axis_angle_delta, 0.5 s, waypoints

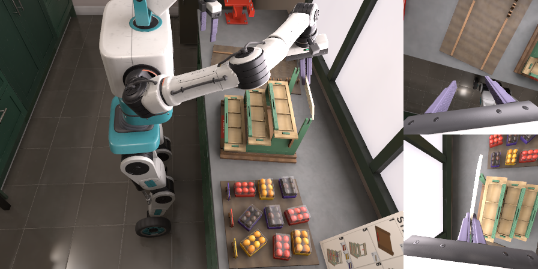R 613 -107 1124, 30 -6 -95, -93 17 -31, 4. L 330 350 1029, 0 0 -100, 34 -94 0, 86. Base. Camera 117 -841 1816, 11 60 -79, 99 -13 4

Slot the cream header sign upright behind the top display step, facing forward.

right position: 0.0 -0.2 -0.9; rotation: 0.99 -0.13 -0.01 1.8; gripper: 0.0
left position: 0.0 0.0 0.0; rotation: -0.96 0.24 -0.15 0.6
base: 0.0 0.0 0.0
